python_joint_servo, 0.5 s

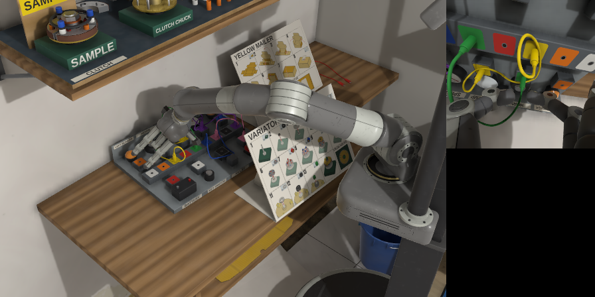R joints -50 57 -55 89 -120 -35 90, 792 111 954, 51 -17 -85, 18 98 -8, 17, tips 0 -21 158, 30 123 158, 0 19 160, -30 123 158. Torso joints 770. Base. Camera -122 1311 2116, 39 -68 -63, -87 -49 -1
arm.servo_j([-0.880, 0.994, -0.968, 1.550, -2.095, -0.610, 1.578])
arm.gripper.move(0.017)
arm.move_thumb(0.000, -0.021, 0.158)
arm.move_index(0.030, 0.123, 0.158)
arm.move_middle(0.000, 0.019, 0.160)
arm.move_ring(-0.030, 0.123, 0.158)
torso.move(0.770)
base.move(0.000, 0.000, 0.000)

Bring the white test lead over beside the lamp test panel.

arm.servo_j([-0.808, 1.076, -1.035, 1.259, -2.188, -1.086, 1.886])
arm.move_index(0.030, 0.126, 0.156)
arm.move_ring(-0.030, 0.124, 0.157)
